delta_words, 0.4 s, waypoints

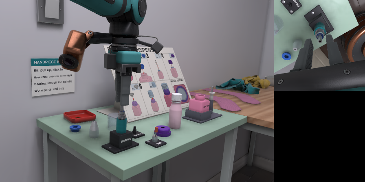R -31 139 604, 0 100 0, 40 0 -92, 26. Camera 267, 1 19 98, 100 -5 0

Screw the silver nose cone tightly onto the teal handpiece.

R left 54 down 1 away 41 ccw 10 open 16
